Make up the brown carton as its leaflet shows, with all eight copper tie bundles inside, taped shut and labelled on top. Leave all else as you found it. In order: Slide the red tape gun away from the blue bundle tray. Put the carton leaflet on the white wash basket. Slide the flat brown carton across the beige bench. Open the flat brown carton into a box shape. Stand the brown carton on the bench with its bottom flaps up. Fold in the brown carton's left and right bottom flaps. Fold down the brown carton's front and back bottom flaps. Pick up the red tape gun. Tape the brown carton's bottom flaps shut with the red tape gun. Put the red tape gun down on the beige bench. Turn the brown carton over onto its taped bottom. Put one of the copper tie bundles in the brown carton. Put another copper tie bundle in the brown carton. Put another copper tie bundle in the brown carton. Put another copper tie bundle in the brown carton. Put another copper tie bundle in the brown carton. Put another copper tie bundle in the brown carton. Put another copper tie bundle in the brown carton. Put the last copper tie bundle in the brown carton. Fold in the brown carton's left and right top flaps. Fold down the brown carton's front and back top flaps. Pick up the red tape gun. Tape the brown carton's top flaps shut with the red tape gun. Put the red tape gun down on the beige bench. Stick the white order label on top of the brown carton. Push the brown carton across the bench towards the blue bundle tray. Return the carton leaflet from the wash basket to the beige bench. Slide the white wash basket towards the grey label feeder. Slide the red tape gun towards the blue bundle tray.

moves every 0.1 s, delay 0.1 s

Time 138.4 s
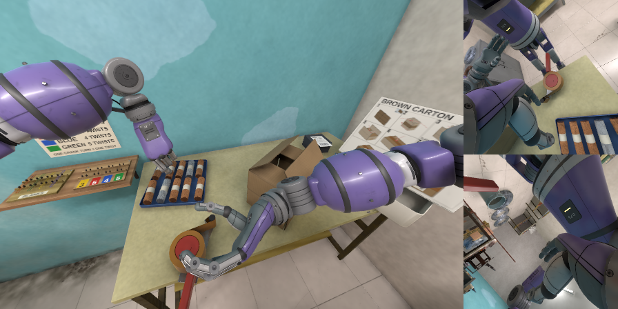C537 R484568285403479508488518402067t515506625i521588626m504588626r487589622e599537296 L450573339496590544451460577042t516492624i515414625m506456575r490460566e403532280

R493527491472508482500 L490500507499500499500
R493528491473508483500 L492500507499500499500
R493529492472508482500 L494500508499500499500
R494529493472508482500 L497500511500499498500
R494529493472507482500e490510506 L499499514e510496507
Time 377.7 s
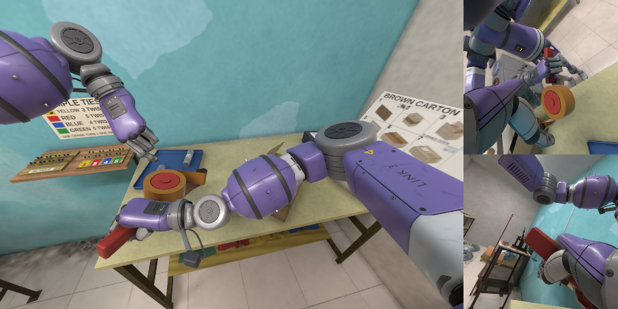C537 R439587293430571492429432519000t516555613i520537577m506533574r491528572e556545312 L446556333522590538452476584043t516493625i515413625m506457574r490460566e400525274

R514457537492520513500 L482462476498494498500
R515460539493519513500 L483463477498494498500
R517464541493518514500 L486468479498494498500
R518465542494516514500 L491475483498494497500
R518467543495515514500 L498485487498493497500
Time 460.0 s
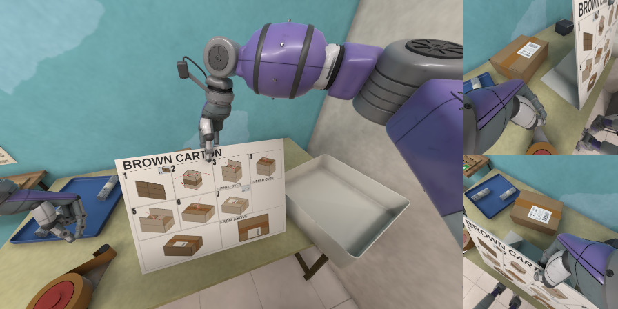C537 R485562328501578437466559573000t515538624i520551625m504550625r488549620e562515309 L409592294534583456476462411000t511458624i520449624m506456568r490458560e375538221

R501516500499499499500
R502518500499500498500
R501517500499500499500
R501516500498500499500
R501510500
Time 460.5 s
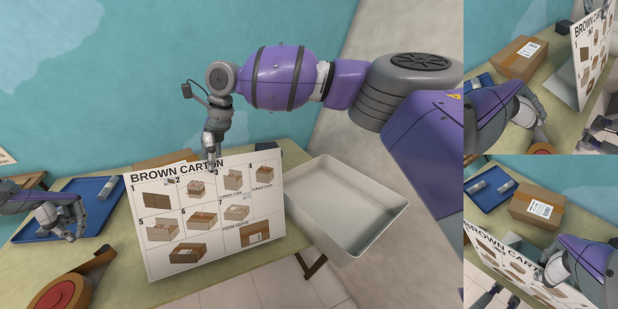C537 R485572328503576436466561571000t515538624i522551625m504550625r487550621e561518310 L409592294534583456476462411000t511458624i520449624m506456568r490458560e375538221

hold
hold
Lt502497500
Li500502500
R500501500
R500504500
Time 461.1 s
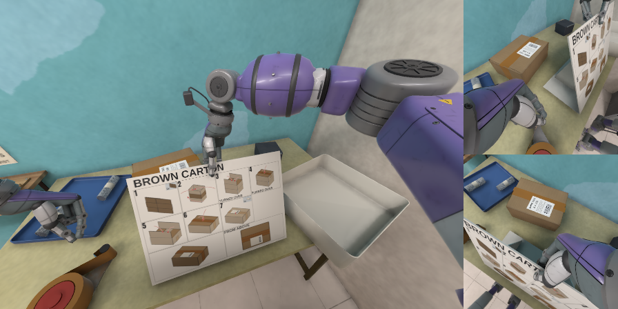C537 R486575328503576435466562571000t515538624i522551625m504550625r487550621e561520311 L409592294534583456476462411000t511458625i520449624m506456568r490458560e375538221

R500506500
R500506500
R500505500
R500499500
hold
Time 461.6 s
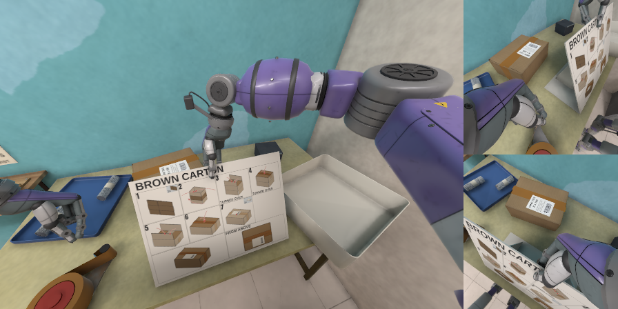C537 R486577329503576435466562571000t516538624i522551625m504550625r487550620e561521311 L409592294534583456476462411000t511458625i520449624m506456568r490458560e375538221

hold
Rm500490495r501498500
hold
Lt502498499
hold
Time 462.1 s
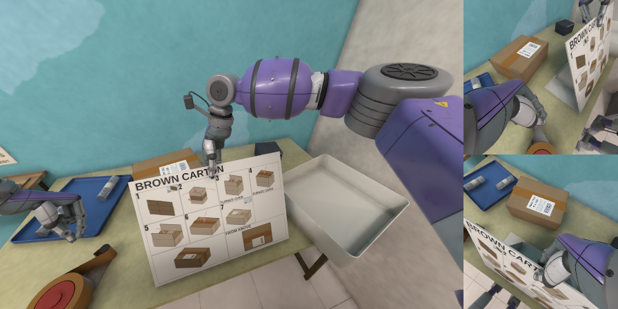C537 R486577328503576435466562571000t516538624i522551625m502550625r488549621e561521311 L409592294534583456476462411000t511458625i520449624m506456568r490458560e375538221

R500501500
R500503500m503490494r500498499 Li500501499
R500504500
R501505499
R501506499
hold
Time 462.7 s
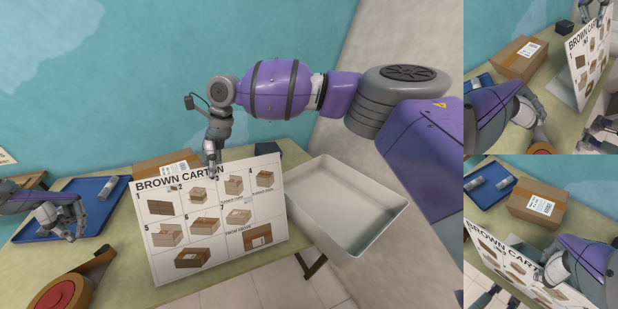C537 R486577329503576435466562571000t516538624i521550625m502549624r487548620e561521311 L409592294534583456476462411000t511458624i520449624m506456568r490458560e375538221

Ri498484492
hold
R500500501
hold
R500500501500500500500
hold
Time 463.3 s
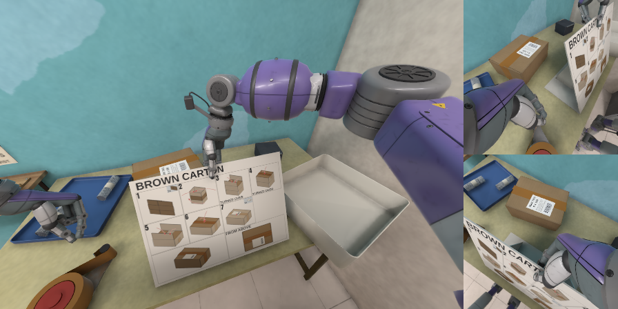C537 R485577329503575435466562570000t515537624i520550625m502549624r487548620e561521311 L409592294534583456476462411000t511458624i520449624m506456568r490458560e375538221

hold
R500499500
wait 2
R500500501
Rt502523490i499489495m502493497
Rt500506498i500497499m501499499r500499500
Rt500499500i500501500m500501500r500501500
Rt500499500i501501500m500501500r500502500
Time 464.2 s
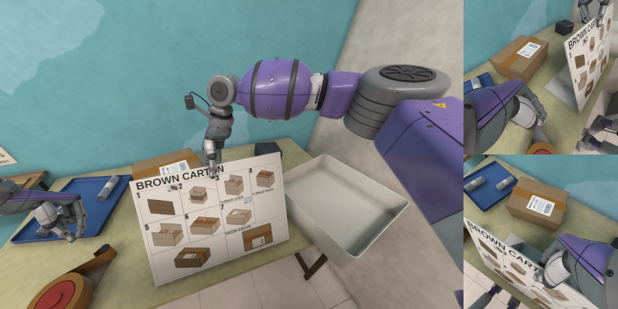C537 R485577329503576435466562570000t515536624i520551625m502550625r487548621e561521311 L409592294534583456476462411000t511458624i520449624m506456568r490458560e375538221

Rt500499500i500502500m499502500r500503500
Rt500499500i500502500m499503500r500503500
Rt500494500i500508500m499508500r500506500
Rt500489500i500513500m500516501r500514501
Rt500485500i500518500m500517501r498520502
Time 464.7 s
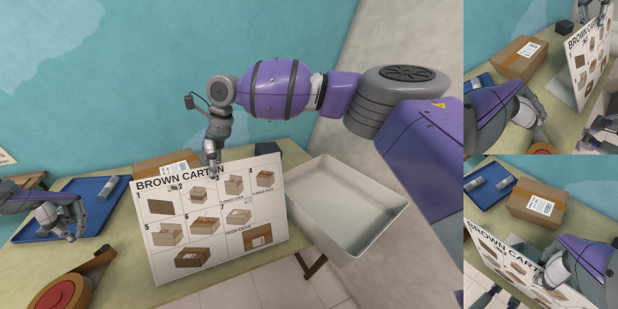C537 R485577329503576435466562570010t515531624i520557625m501556625r487554621e561521311 L409592294534583456476462411000t511458624i520449624m506456568r490458560e375538221

Ri501515500m501511500r500513501
Rt500495500m502508500r501510500
Rm502505500r501505499
Rm502503500
Rm501501500
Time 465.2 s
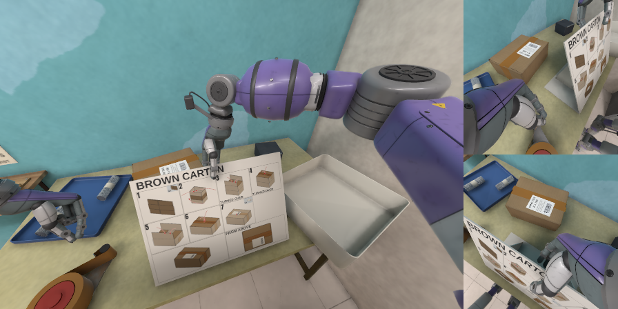C537 R485577329503576435466562570040t515519624i521574625m503574625r487574621e561521311 L409592294534583456476462411000t511458624i520449624m506456568r490458560e375538221

Lt502497500
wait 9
R498491505 Lt502498499
R497482511
R495474515
R495472516
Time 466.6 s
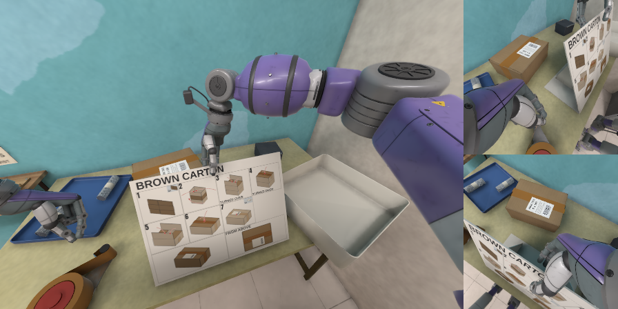C537 R485574331503576435466562570040t515519624i521574625m504574625r487574621e559520311 L409592294534583456476462411000t511458624i520449624m506456568r490458560e375538221

R495470516
R496472515
R497482510
R498493504
hold
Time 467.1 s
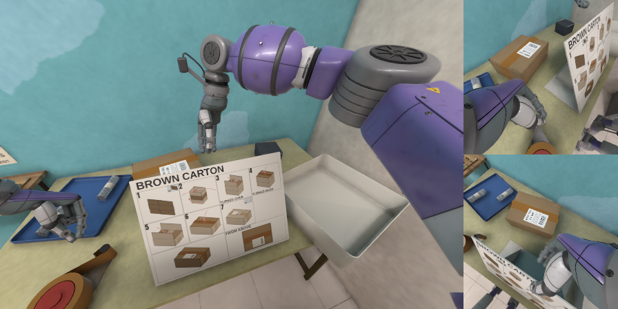C537 R483560338503576435466562570040t515519624i521574625m504574625r487574621e552516311 L409592294534583456476462411000t512458624i520449624m506456568r490458560e375538221

hold
R502486493493510502500
R503473485486520504500
R505466480482526505500
R507469480481526505500e527493494
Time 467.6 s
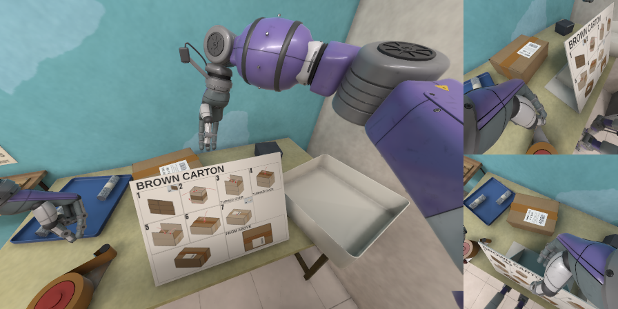C537 R483555335492569428474568568040t515519624i521575625m504574625r487575621e555514310 L409592294534583456476462411000t512458624i520449624m506456568r490458560e375538221

R510474481481526505500e532495493
R514479482482526503500e536498491
R520487483481527501500e540502489
R525492484482527500500e544503485
R530500485483527499500e546506482
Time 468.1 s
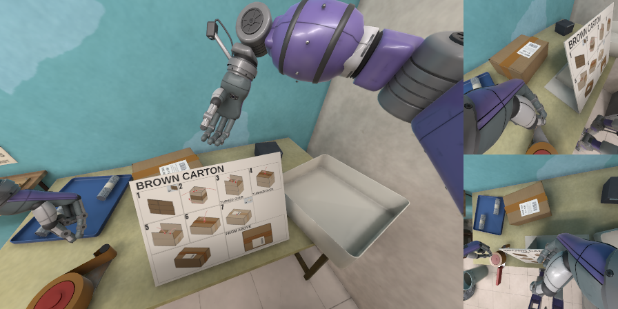C537 R487541325452543423497587550040t515519624i521575625m504574625r487575621e572513306 L409592294534583456476462411000t512458624i520449624m506456568r490458560e375538221

R534504485482527497500e547507478
R537507486483527495500e547507473
R540511486483527494500e545508470
R542513487484526493500
R544517487484526491500
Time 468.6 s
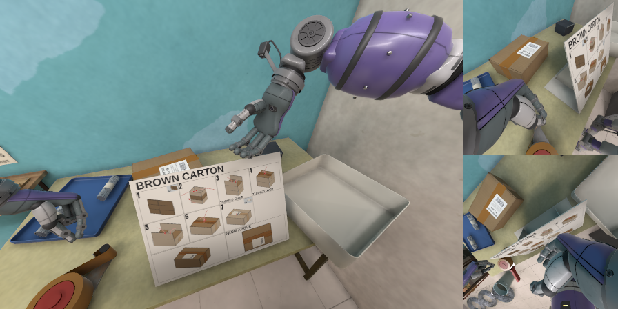C537 R503543319421526445519597518040t515519624i521575625m504574625r487575621e596516294 L409592294534583456476462411000t512458624i520449624m506456568r490458560e375538221

R546519488484526490500
R546521488485525489500
R549522488485524487500
R549523489486524486500
R549524490487522485500
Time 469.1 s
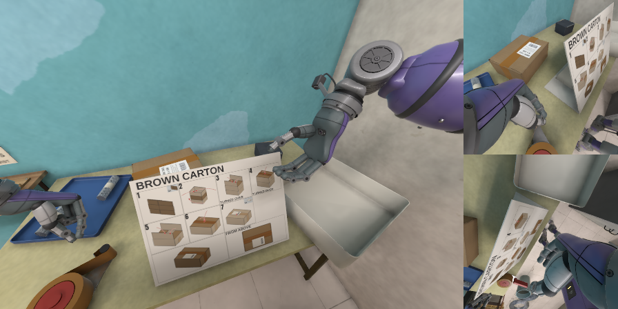C537 R526553313407531478535591479040t515519624i521575625m504574625r487575621e614523276 L409592294534583456476462411000t512458624i520449624m506456568r490458560e375538221

R549524490488521484500
R549525491488520483500
R547524492489518483500
R539521494491514485500
R529516496494510488500
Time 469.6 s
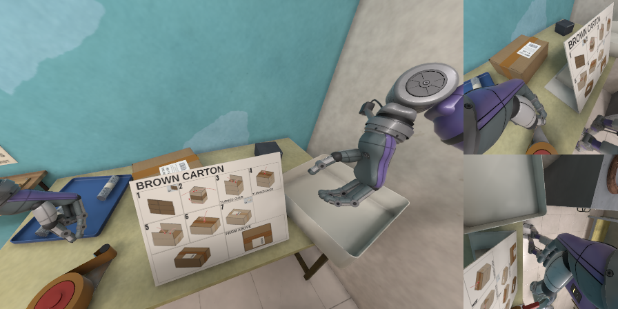C537 R549565310414551502543574448040t515519624i521575625m504574625r487575621e622531261 L409592294534583456476462411000t512458624i520449624m506456568r490458560e375538221

R524514497495508490500
R525514497495508490500
R533519496494510487500
R541524495493512484500
R545526494493512482500
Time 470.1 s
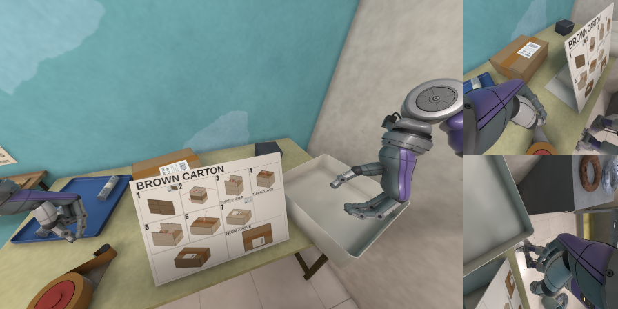C537 R567575307429570510545557431040t515519624i521575625m504574625r487575621e623534255 L409592294534583456476462411000t512458624i520449624m506456568r490458560e375538221

R547528494493511481500
R547528495494509481500
R547529495494508480500
R546529495494508480500e499504498
R543527496495508482500e499504500
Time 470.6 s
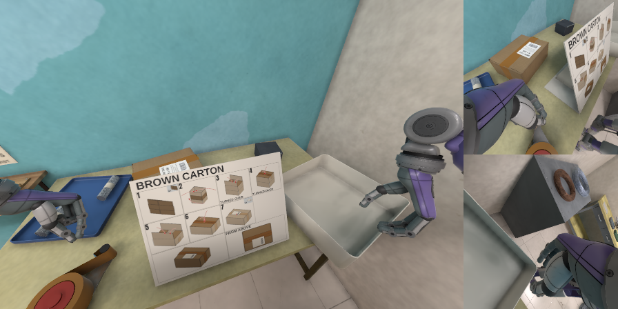C537 R592590305457589512546533418040t515519624i521575625m504574625r487575621e624536251 L409592294534583456476462411000t512458624i520449624m506456568r490458560e375538221

R528517497497505488500e499503501
R511506499e499500501
Re499500501
R499500501
hold
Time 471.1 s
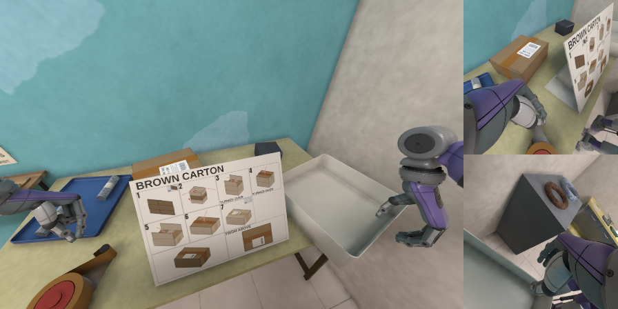C537 R605598303474596510544521413040t515519624i521575625m504574625r487575621e624537251 L409592294534583456476462411000t512458624i520449624m506456568r490458560e375538221

hold
hold
hold
Re501497501
hold
Re500494501 Le499499500
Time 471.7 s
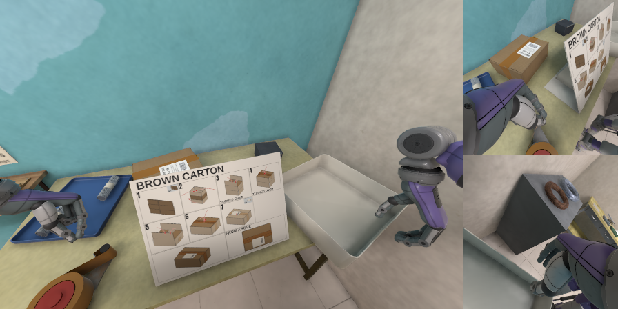C537 R604598304474596510544521413040t515519624i521575625m504574625r487575621e624538251 L409592294534583456476462411000t512458624i520449624m506456568r490458560e375538221

hold
hold
Re500495501 Le499500500
hold
hold
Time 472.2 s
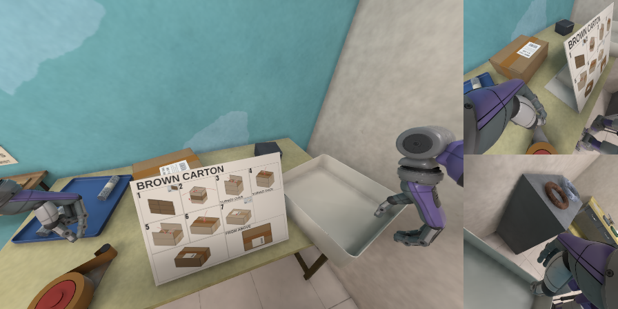C537 R604598304474596510544521413040t515519624i521575625m504574625r487575621e624536252 L409593294534583456476462411000t512458624i520449624m506456568r490458560e375538221

Re500496501 Le499500500
hold
Re499497502
Re500494501 Le499500500
hold
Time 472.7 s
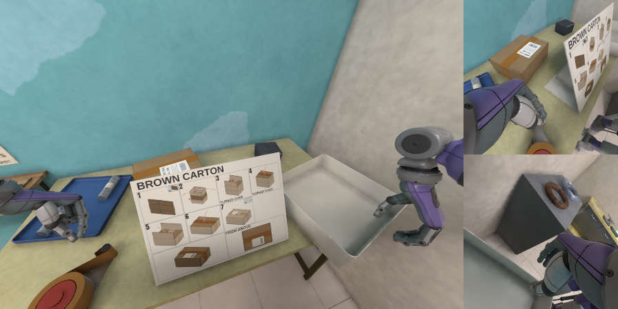C537 R604598304474596510544521413040t515519624i521575625m504574625r487575621e624534252 L409593295534583456476462411000t512458624i520449624m506456568r490458560e375538221

Re499492502 Le499500500
hold
Re499493502 Le500501500
Re499492502
Re499491502
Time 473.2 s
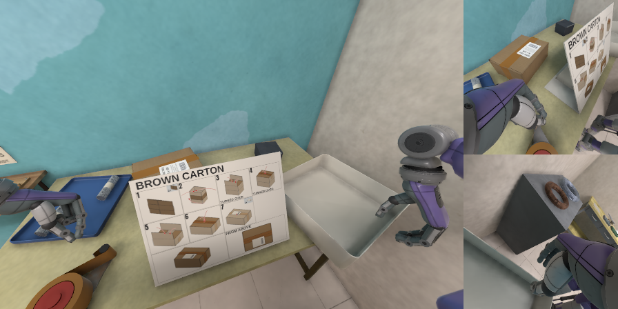C537 R604597303474596510544521413040t515519624i521575625m504574625r487575621e624530252 L409592294534583456476462411000t512458624i520449624m506456568r490458560e375538221

Re498489504
Re498485502
Re498488502
hold
hold
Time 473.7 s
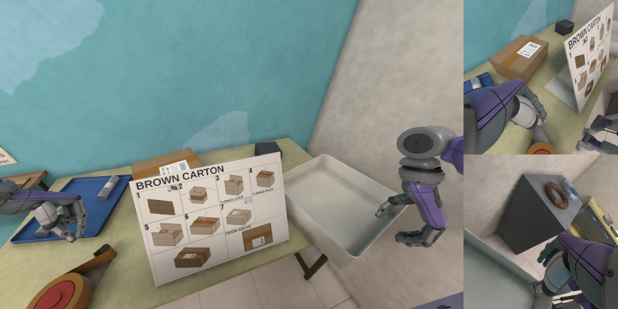C537 R604598303474596510544521413040t515519624i521575625m504574625r487575621e623524253 L409592294534583456476462411000t512458624i520449624m506456568r490458560e375538221

hold
hold
R501514501t500503500i500498500m500497500r500498500
R502527502t500505500i500496500m500495500r500495500
R501533502500499500500
R501530503t500501500i500501500m500499500
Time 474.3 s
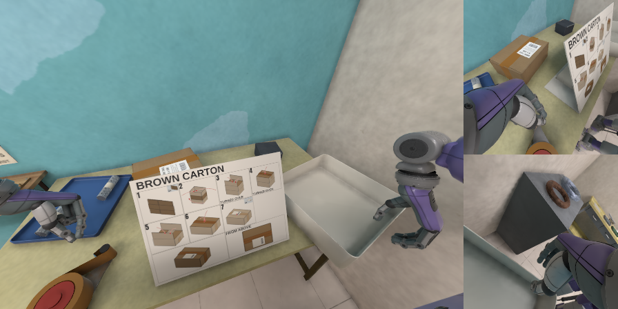C537 R605603304473596510544521413035t515522624i521573625m504571625r487572621e623528254 L409592294534583456476462411000t512458624i520449624m506456568r490458560e375538221

R501526502t500506499i500497500m500498499
R501523501t500501500i500499500m500499500
R500520500t500503500
R500518500t500498500i500499500m500501500
R500512500t500498500
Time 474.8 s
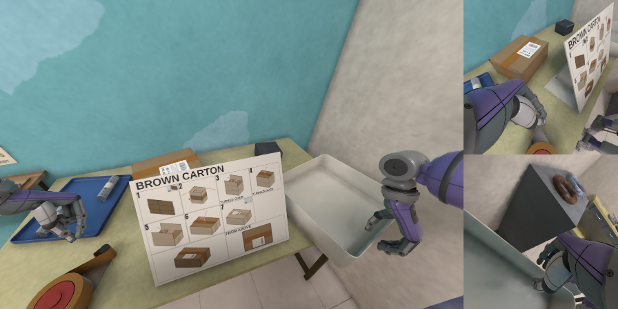C537 R605616304473596510545521413028t515526624i521570625m504569625r487570621e623537256 L409592294534583456476462411000t512458624i520449624m506456568r490458560e375538221

hold
hold
hold
Rt500504500i500497500m500496500r500496500
hold
Ri500497500m500496500r500496500
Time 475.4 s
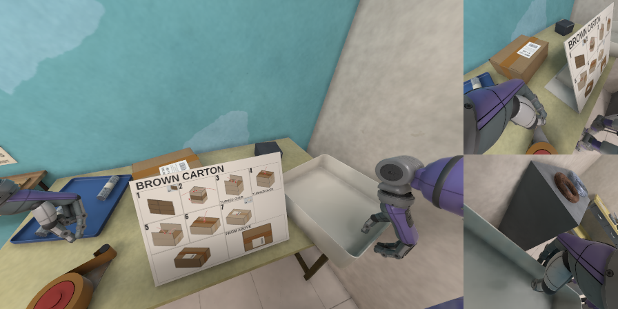C537 R605619304474596510545521413030t515524624i521569625m504569625r487569621e623539256 L409592294534583456476462411000t512458624i520449624m506456568r490458560e375538221

Rt500503500i500496500m500496500r500496500
Rt500503500m500496500r500496500
Rt500503500i500496500m500496500r500496500
Rt500503500i500496500m500496500r500496500
Rt500503500i500496500m500496500r500496500
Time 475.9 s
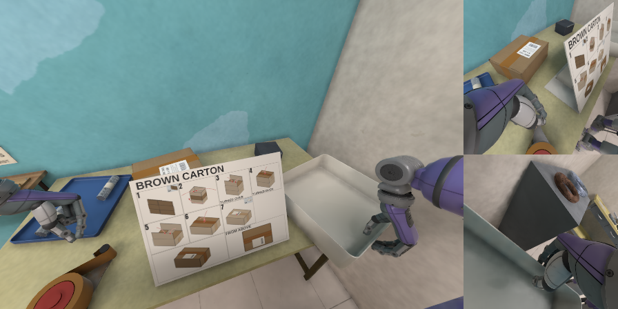C537 R605619304474596510545521413017t515531624i521563625m504562625r487562621e623539256 L409592294534583456476462411000t512458624i520449624m506456568r490458560e375538221

Rt500503500i500496500m500501500r500496500
Rt500503500i500496500m500501500r500495500
Rt500503500i500496500r500495500
Rt500504500i500501500r500501500
hold
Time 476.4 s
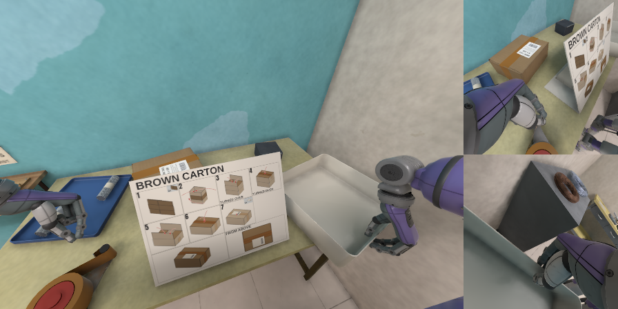C537 R605619304474596510545521413009t515535624i521557625m504561625r487556622e623539256 L409592294534583456476462411000t512458624i520449624m506456568r490458560e375538221

Rt500504500
Rt500503500
Rt499503500
Rt499504500
Rt500502500i500498500m500499500r500499500
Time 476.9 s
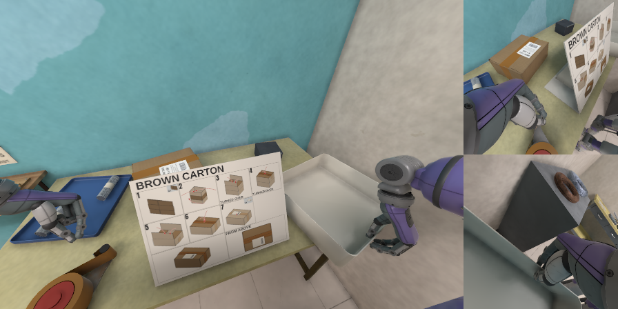C537 R605619304474596510545521413006t515539624i521559625m504561625r487558622e623539256 L409592294534583456476462411000t512458624i520449624m506456568r490458560e375538221

Rt501506497i499496498m500498499
Rt501510496i499493498m500497499r501498499
Rt501512495i499494498m500497499r501498499
Rt501510496i500494498
Rt501510496i500493498m500498499r500499500
hold
hold
Rr500498499
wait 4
R497500502
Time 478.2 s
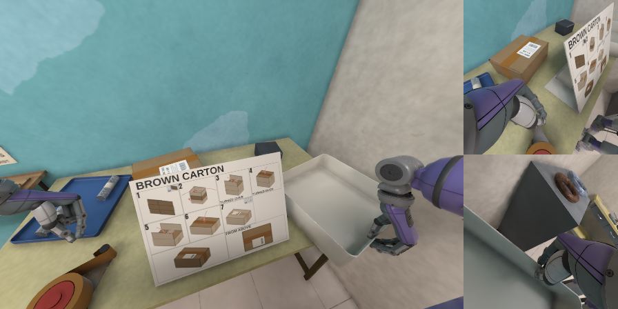C537 R605619304474596510545521413000t515543623i521557625m504558624r488557621e623539256 L409592294534583456476462411000t512458624i520449624m506456568r490458560e375538221

R491500505500502500500
R486500508500504500500
R485500509500505500500
R485500510500505500500
R484500510500505500500
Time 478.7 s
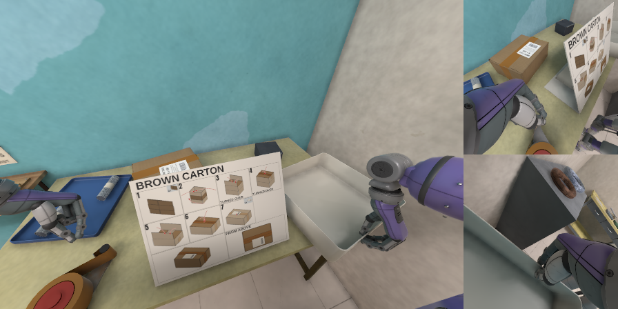C537 R600619307474596511541521411000t515543623i521557625m504558624r488557621e622545258 L409592294534583456476462411000t512458624i520449624m506456568r490458560e375538221

R485500509500505501500
R485500509500505501500
R485500509500505500500
R485500509500505500500
R485500509500504500500
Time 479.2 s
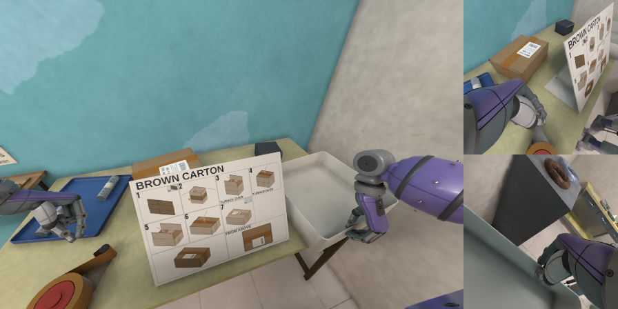C537 R592619312475596513533521408000t515543623i521557625m504558624r488557621e619554262 L409592294534583456476462411000t512458624i520449624m506456568r490458560e375538221

R485500509500504500500e494506510
R485500509500505500500e494502511
R485500510500505500500e495500510
R488500508500504500500e495501509
hold
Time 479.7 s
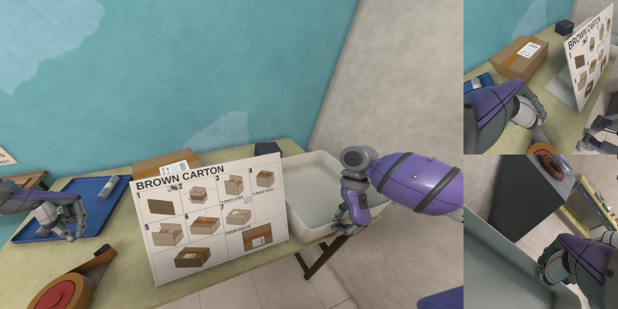C537 R585619317477596515525521405000t515543623i521557625m504558624r488557621e615558267 L409592294534583456476462411000t512458624i520449624m506456568r490458560e375538221

hold
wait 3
Rt500505499i500496499r500499500 Lt501501500i500499500r500500501
Rt500499500i500499500m500499500r500499500 Lt501515502i499487502m500501503r500501503
Ri500501500m500501500r500501500 Lt501529502i499472502m500501505r500501505
Rt500499500i500502500m500502500r500502500 Lt501531500i498469500m500500505r500501505
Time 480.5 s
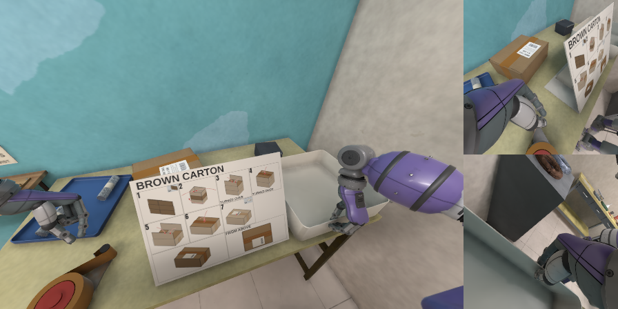C537 R584619318477596515524521405001t515542624i521557625m504558624r488557621e615558268 L409592294534583456476462411000t512461625i520446624m506456569r490459561e375538221

Rt500499500i500503500m500503500r500503500 Lt501520499i497479499
Rt500498500i500503500m500504500r500504500
Rt500489500i500508500m500509501r500509500 Lt501502499i498498500
Rt500483500i500513500m500514501r500513500
Rt500479501i500517500m500516501r500512500
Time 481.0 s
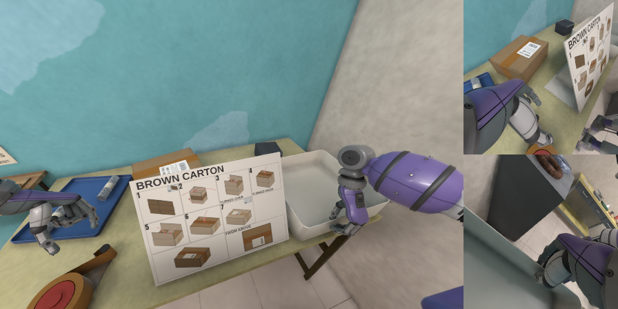C537 R584619318477596515524521405016t515534624i521564625m504566625r487565621e615558268 L409592294534583456476462411040t514491625i516415625m506456574r490460566e375538221

Rt500479500i500518500m500517500r500516500 Lt501500500
Rt500485500i500512500m500512500r500513500
Rm500505500r500509500 Lt501500500i499501500
hold
hold
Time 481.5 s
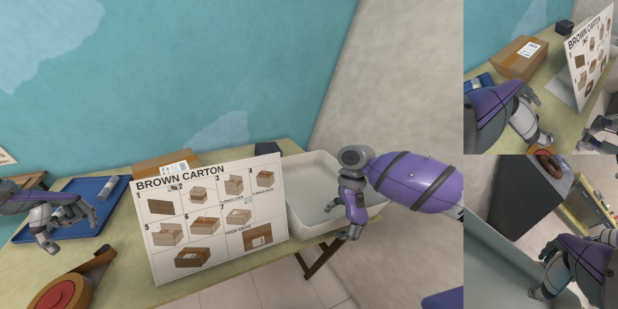C537 R584619318477596515524521405060t515510624i521584625m504585625r487584621e615558268 L409592294534583456476462411040t515491625i515416625m506456574r490460566e375538221

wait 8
R500494500 L500495500
R500483500 L500486500
R500473499502500501500e507482498 L500483500
R501468497504500501500e510475494 L500490500
R502465494506500502500
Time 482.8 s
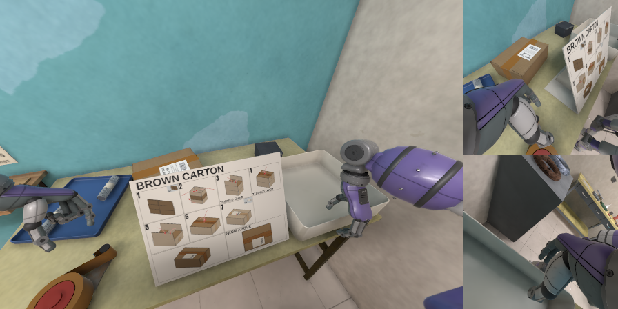C537 R584613318476596516524522405060t515509624i521584625m504584625r487584621e616555268 L409588294534583456476462411040t515491625i515416625m506456574r490460566e375537221

R502463492508500503500
R503461490511500504500
R504458488514500504500
R503466488512499504500
R501482493
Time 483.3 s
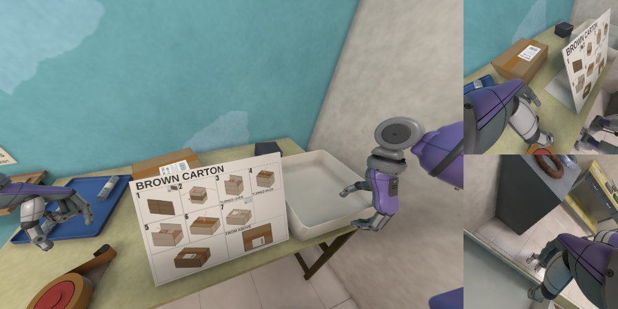C537 R585593314472591532522539410060t515509624i521584625m504584625r487584621e623535256 L409587294534583456476462411040t515491625i515416625m506456574r490460566e375537221

R500496499502500501500
L500500501
R501500501500500500500
hold
hold
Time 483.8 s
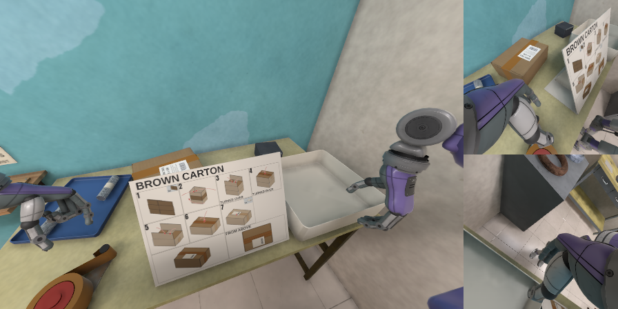C537 R585589312470588537522544413060t515509624i521584625m504584625r487585621e624528252 L409587294534583456476462411040t515491625i515416625m506456574r490460566e375537220

R500501500 Lt500502500i501496501m500500504r500500501
Lt500509500i503490501m499497521r500502513
Lt500516500i505486501m498475543r499493537
Lt500518498i505484498m498452543r498456552
Lt500512498i503489498m499443527r498439540
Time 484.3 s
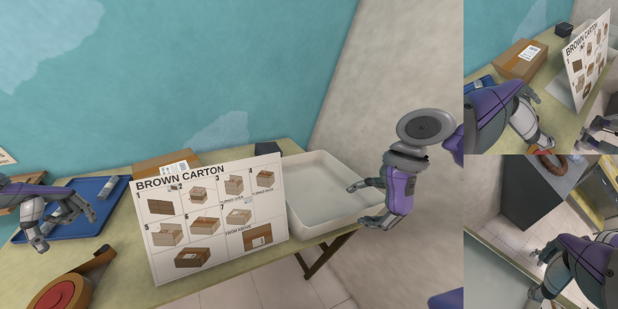C537 R585589312470588537522544413060t515509624i521584625m504584625r487585621e624528252 L409587294534583456476462411056t515500625i518405626m505452599r490462583e375537221

Lm500467509r499449516
Li501496499m500482500r500471500
Lm500493499r500487498
hold
B497500500
